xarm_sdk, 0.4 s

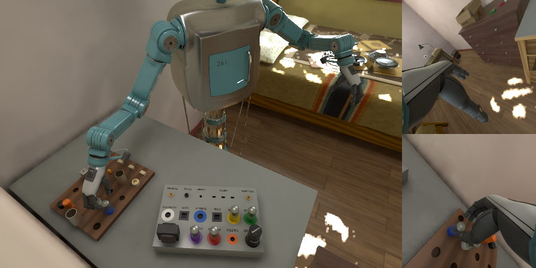R 326 -643 108, 0 0 -100, 63 -78 0, 38, tips 15 20 124, 24 73 125, 7 73 125. L 396 423 206, 0 0 -100, -100 0 0, 96, tips 15 12 123, 21 -106 124, 4 -106 125. Base. Camera 862 -517 816, -64 32 -70, 47 88 -3
right.set_servo_cartesian([326.2, -643.4, 108.4, 179.9, -0.3, 39.1])
right.set_gripper_position(334)
right.move_thumb(14.9, 20.4, 124.0)
right.move_index(24.1, 72.9, 125.0)
right.move_middle(6.7, 73.3, 125.4)
left.set_servo_cartesian([396.4, 423.2, 205.6, -180.0, 0.0, -90.0])
left.set_gripper_position(850)
left.move_thumb(15.1, 11.9, 123.1)
left.move_index(21.2, -105.6, 124.3)
left.move_middle(4.1, -106.2, 125.3)
base.move(0.0, 0.0, 0.0)

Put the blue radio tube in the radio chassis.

right.set_servo_cartesian([326.8, -642.5, 77.8, 179.5, 0.0, 39.1])
right.move_thumb(15.0, 20.3, 124.0)
right.move_index(24.1, 72.8, 125.0)
right.move_middle(6.6, 73.2, 125.5)
left.set_servo_cartesian([396.5, 423.1, 205.4, -180.0, 0.0, -90.0])
base.move(-0.2, 0.0, 0.0)
